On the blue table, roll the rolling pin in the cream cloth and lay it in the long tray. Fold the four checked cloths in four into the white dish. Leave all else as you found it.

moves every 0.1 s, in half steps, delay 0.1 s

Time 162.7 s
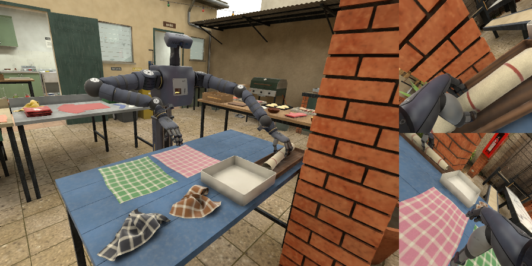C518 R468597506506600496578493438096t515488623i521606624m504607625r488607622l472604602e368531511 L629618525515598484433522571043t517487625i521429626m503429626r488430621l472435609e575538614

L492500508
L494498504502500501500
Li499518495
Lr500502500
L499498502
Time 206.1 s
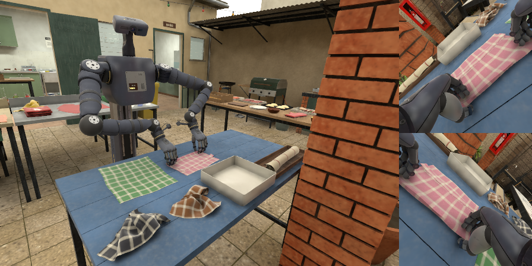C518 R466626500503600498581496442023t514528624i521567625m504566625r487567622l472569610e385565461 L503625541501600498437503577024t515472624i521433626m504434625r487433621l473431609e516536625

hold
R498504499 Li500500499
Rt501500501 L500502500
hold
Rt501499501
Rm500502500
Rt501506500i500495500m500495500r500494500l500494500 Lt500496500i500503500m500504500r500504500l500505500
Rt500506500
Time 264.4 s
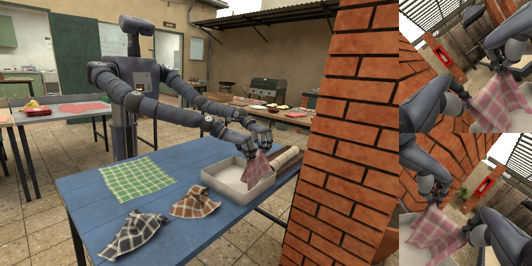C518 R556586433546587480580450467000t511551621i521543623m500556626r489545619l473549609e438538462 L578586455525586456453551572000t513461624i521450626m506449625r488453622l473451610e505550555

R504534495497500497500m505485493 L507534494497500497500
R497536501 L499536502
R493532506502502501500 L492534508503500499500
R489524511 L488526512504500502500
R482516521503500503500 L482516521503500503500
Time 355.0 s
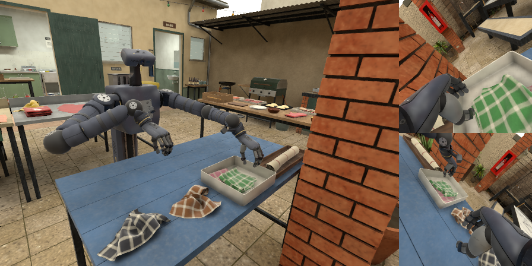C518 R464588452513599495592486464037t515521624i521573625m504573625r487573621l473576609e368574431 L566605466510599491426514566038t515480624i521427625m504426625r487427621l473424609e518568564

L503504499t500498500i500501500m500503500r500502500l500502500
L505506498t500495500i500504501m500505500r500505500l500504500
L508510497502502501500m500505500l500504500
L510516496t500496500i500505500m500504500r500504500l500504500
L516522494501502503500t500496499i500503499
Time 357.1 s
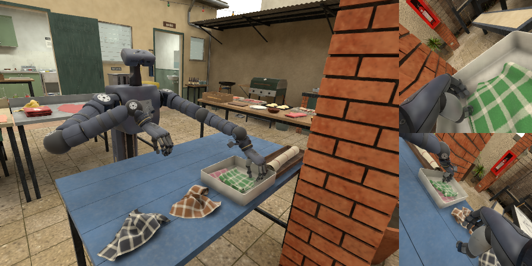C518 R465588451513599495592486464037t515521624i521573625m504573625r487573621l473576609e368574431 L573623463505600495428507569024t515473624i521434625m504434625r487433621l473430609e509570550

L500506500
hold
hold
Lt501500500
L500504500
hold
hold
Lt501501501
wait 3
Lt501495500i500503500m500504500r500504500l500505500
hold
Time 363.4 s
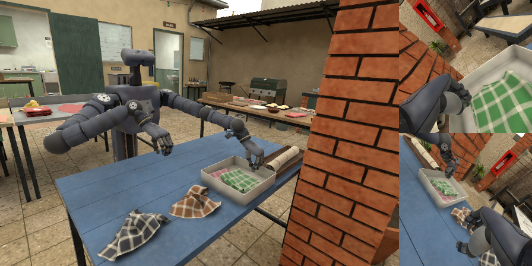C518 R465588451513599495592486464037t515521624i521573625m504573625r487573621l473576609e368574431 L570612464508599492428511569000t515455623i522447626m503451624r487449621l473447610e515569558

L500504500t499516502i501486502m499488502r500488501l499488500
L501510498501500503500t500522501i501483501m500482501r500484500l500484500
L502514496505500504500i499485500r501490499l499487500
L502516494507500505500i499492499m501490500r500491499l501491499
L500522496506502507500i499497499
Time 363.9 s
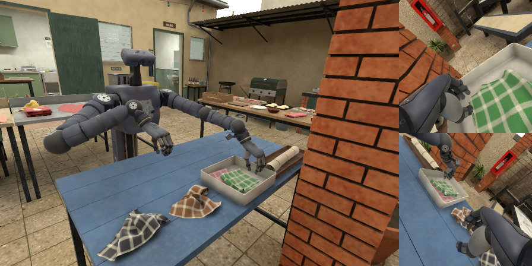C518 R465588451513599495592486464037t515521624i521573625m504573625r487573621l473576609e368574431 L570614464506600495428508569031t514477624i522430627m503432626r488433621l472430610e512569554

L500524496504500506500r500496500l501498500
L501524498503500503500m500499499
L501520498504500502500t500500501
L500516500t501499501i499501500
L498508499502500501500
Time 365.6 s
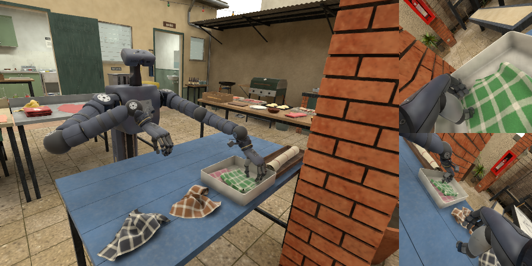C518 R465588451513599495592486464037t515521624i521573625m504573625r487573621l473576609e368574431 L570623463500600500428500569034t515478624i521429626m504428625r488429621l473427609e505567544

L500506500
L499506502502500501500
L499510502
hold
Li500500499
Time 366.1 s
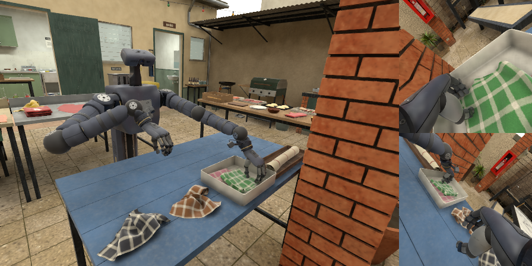C518 R464588451513599495592486464037t515521624i521573625m504573625r487573621l473576609e368574431 L570624463500600500428500569033t515477624i521429626m504428625r488429621l473427609e503566541

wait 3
Lt500497500i500503500m500504500r500504500l500504500
Lt500496500
Li500503500m500505500r500504500l500505500
L502510501t501496500i500504500m500505500r500504500l500505500
Lt501496500m500505500r500504500l500505500
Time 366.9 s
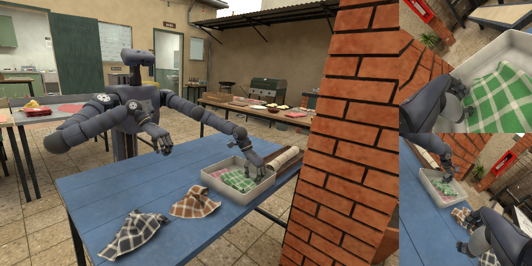C518 R464588452513599495592486464037t515521624i521573625m504573625r487573621l473576609e368574431 L570624463500600500428499569025t514474624i521433625m504434625r488434621l473432609e502566541

Lt501496500i500504500m500505500r500504500l500505500
Lt501495500i500504500m500505500r500504500l500505500
Li500504500m500505500r500504500l500506500
Lt500495500i500504500m500505500r500504500l500506500
Lt500494500i500504500m500506500r500504500l500506500
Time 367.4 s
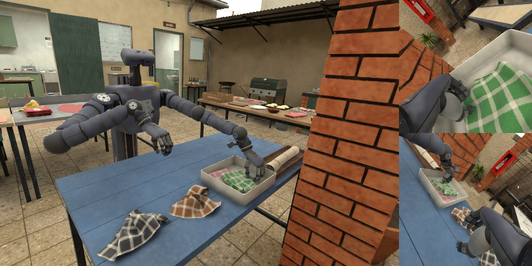C518 R464588452513599495592486464037t515521624i521573625m504573625r487573621l473576609e368574431 L570623463500600500428499569017t514471625i521439625m504441626r488440621l473441610e502565541

Lt501493499i500504500m500506499r500504500l500506500
Lt501497499i500505500m500506499r500504500l500506500
Li500505500m501506499r500505500l500506500
L501510503i500505500m501506500r500505500
Li500505500m500506500r500505500
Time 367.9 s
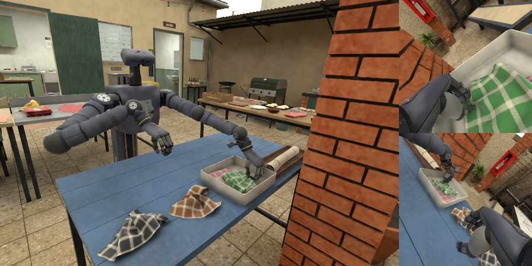C518 R464588451513599495592486464037t515521624i521573625m504573625r487573621l473576609e368574431 L570624463500600500428500569008t515469624i521446626m504448626r488447622l472450610e503566541

Li500506500m500506500r500505500
Li500506499r500504500
Lt501491498m500503498r500503500
Lt502474492i499511495m501507496
Lt505462483i498518491m501511494
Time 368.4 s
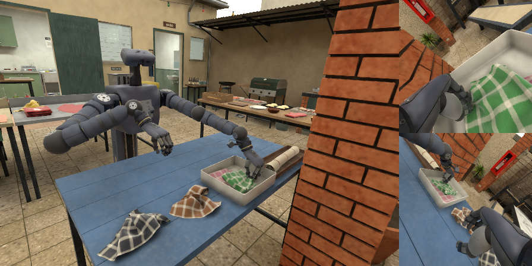C518 R464588451513599495592486464037t515521624i521573625m504573625r487573621l473576609e368574431 L570624463500600500428500569001t515467624i521451625m504452626r488453622l473451610e503566542

Lt505459479i498521489m501512493
Lm500513492
hold
Lt505460479i497523488
hold
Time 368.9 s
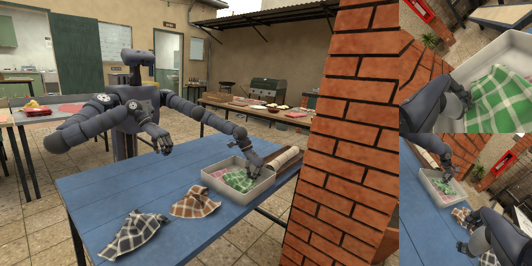C518 R464588452513599495592486464037t515521624i521573625m504573625r487573621l473576609e368574431 L570623463500600500428500569000t516465624i522450626m505451626r488453622l473451610e503566542

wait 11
L500504500
L499504502
L499500502498498499500
L498492504
L498482504496500498500
L494474504495500496500
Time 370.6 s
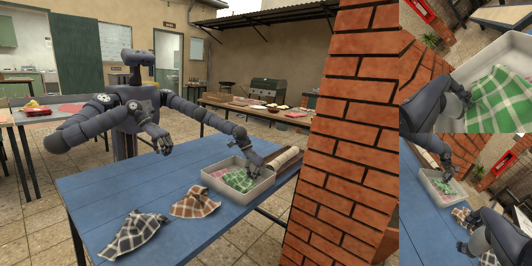C518 R465588451513599495592486464037t515521624i521573625m504573625r487573621l473576609e368574431 L570622463500600499427501569000t516464624i522449626m505451626r488453622l473451610e508569548

L493472506
L494472504497500497500
L495470502e517488522
L491472505498500499500e517490522
L491470505496500498500e515496521
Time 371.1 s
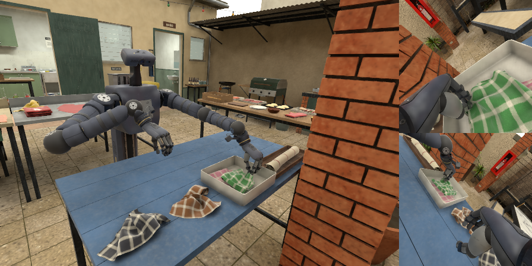C518 R465588451513599495592486464037t515521624i521573625m504573625r487573621l473576609e368574431 L568613464504600496427506568000t516464624i522449626m505451626r488453622l473451610e514568556

L491474505497500497500e513498521
L491474507
L489474506498502499500
L490476504496502498500
L492482503
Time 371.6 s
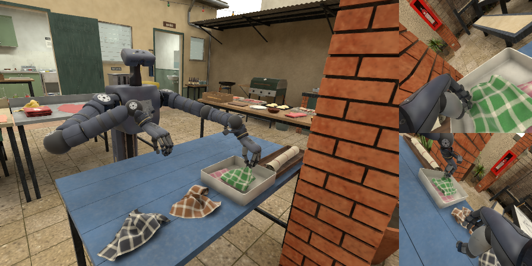C518 R464588451513599495592486464037t515521624i521573625m504573625r487573621l473576609e368574431 L565606466506600493428509569000t516464624i522449626m505451626r488453622l473451610e517568562

L495488502
L497492501
hold
hold
hold
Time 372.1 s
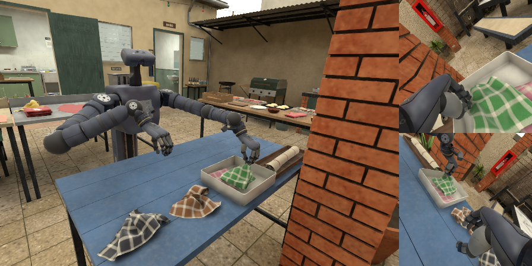C518 R465588451513599495592486464037t515521624i521573625m504573625r487573621l473576609e368574431 L565605466506600493428509569000t516464624i522449626m505451626r488453622l473451610e518567562

R500496500 L499496502
R500488500e500488500 L499488502e501488503
R500476500e500474500 L500476500e501474503
R499464502e500466500 L500464500e500466500
R499454502e503460499 L500454500e500460500
R500454500e503460499 L500454500e500458500
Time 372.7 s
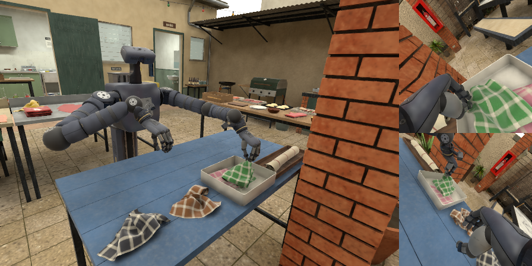C518 R465582451513599495592486464037t515521624i521573625m504573625r487573621l473576609e368566431 L565598466506600493428509569000t516464624i522449626m505451626r488453622l473451610e518560562

R500460500e500464500 L500460500501500498500e500462500
R500462500e500462500 L500462500e499464502
R500464500e498464499 L498464499e499464502
R500466500e497466501 L499466502e499464502
R500460500e500460500 L499460502e499460502
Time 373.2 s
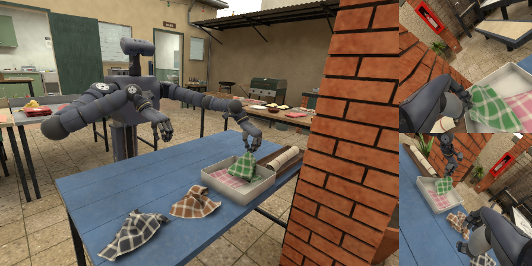C518 R465571451513599495592486464037t515521624i521573625m504573625r487573621l473576609e368556431 L565587466507600493428510569000t516464624i522449626m505451626r488453622l473451610e518549562

R499458502e500456500 L500456500e500458500
R499458502e500460500 L500458500e500460500
R500460500e500462500 L500462500e500460500
R500464500e497462501 L500464500e500462500
R500460500e497460501 L500460500e500460500
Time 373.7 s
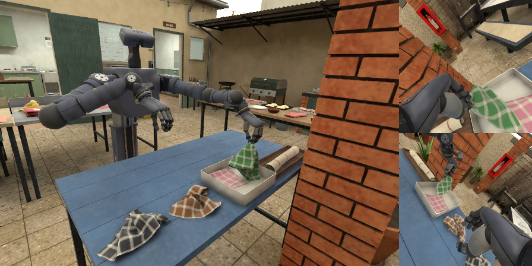C518 R465559451513599495592486464037t515521624i521573625m504573625r487573621l473576609e368545431 L565576466507600493428510569000t516464624i522449626m505451626r488453622l473451610e518538562

R500456500e500456500 L500456500e500456500
R500458500e498458499 L500456500e502458501
R498466499e497464501 L500466500e499466502
R500478500e495470502 L500478500e499472502
R500490500 L500490500e498484504
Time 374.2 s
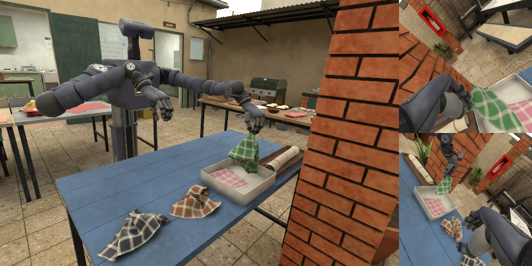C518 R464549451513599495592486464037t515521624i521573625m504573625r487573621l473576609e368534431 L565565466507600493428510569000t516464624i522449626m505451626r488453622l473451610e518528562

hold
hold
L500498500
hold
hold
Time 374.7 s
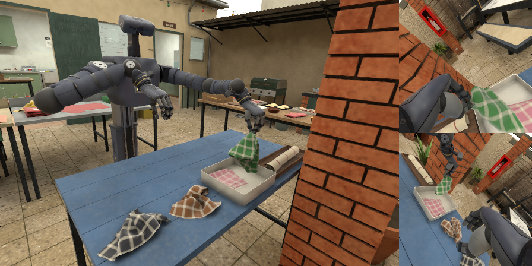C518 R465548451513599495592486464037t515521624i521573625m504573625r487573621l473576609e367534431 L565565466507600493428510569000t516464624i522449626m505451626r488453622l473451610e518527562

hold
hold
L497494503
L491488505
L485480511
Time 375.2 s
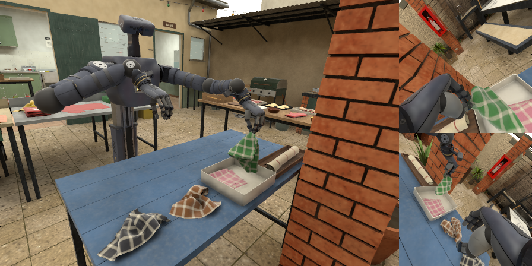C518 R465548451513599495592486464037t515521624i521573625m504573625r487573621l473576609e367534431 L564564467507600493428510569000t516464624i522449626m505451626r488453622l473451610e518527563

L476472516498498499500
L466466523
L458466528
L454476531
L452488532
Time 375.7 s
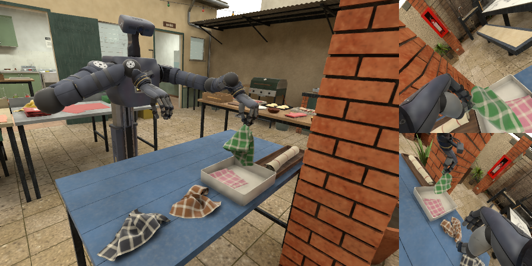C518 R465548451513599495592486464037t515521624i521573625m504573625r487573621l473576609e367534431 L556556472508599492427511568000t516464624i522449626m505451626r488453622l473451610e522527572

L448496530503500503500
L446500529e508500527
L446504531503502503500
L445504533503502503500
L443504532503500503500
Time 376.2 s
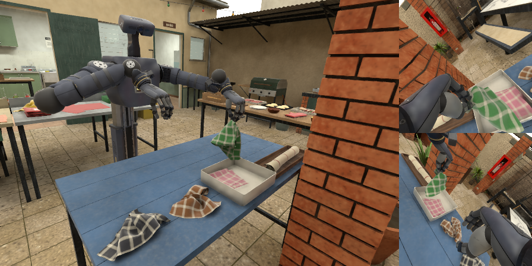C518 R464548451513599495592486464037t515521624i521573625m504573625r487573621l473576609e367534431 L541556481506600494428509569000t516464624i522449626m505451626r488453622l473451610e524529581

L443504532503500503500
L443506532505500504500
L444506530
L446506531503500503500e502504516
L447508534503500503500e502502516
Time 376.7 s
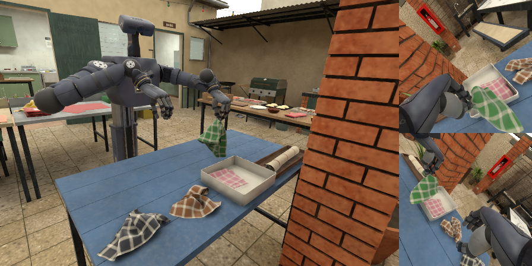C518 R464548451513599495592486464037t515521624i521573625m504573625r487573621l473576609e367534431 L524558491503600496427505569000t516464624i522449626m505451626r488453622l473451610e525531586

L441512536503498503500e501506513
L439514537e499512513
L436518538501498503500e498512510
L436520538
L441524536503498503500
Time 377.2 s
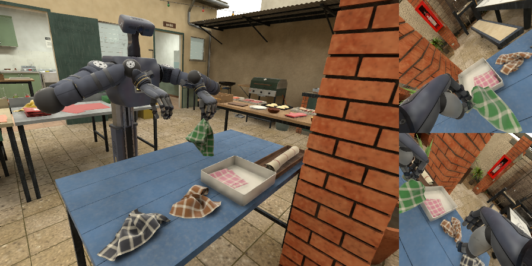C518 R464548451513599495592486464037t515521624i521573625m504573625r487573621l473576609e367534431 L508561501502600497426503567000t516464624i522449626m505451626r488453622l473451610e525534590

L448528535
L458530528
L467532521502498501500
L482536516502496501500
L496540514502496501500
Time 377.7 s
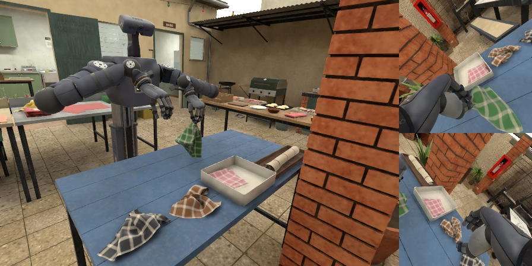C518 R464548451513599495592486464037t515521624i521573625m504573625r487573621l473576609e367534431 L497570509500600499425501566000t516464624i522449626m505451626r488453622l473451610e523540591

L511550520502496501500
L520556526500496500500e497516544
L524560530500496500500e496514550
L527558529500496500500e493514551
L530554526500496500500
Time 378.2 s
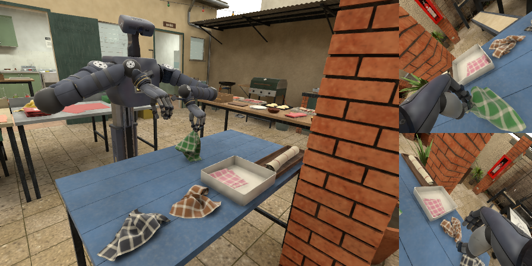C518 R465548451513599495592486464037t515521624i521573625m504573625r487573621l473576609e367533431 L502586516500600500422500563000t516464624i522449626m505451626r488453622l473451610e521545602

L532550522498496499500
L535548519
L541546517499498497500
L544544514499498497500
L545544511498498499500
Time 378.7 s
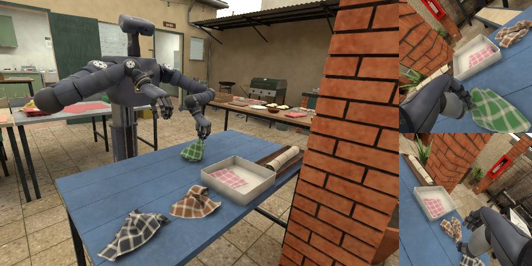C518 R464548451513599495592486464037t515521624i521573625m504573625r487573621l473576609e367533431 L511598520501600499421502561000t516464624i522449626m505451626r488453622l473451610e519547613

L548544510498496499500
L546544509499498497500
L546542509497498497500e498500514
L544544510
L545542506
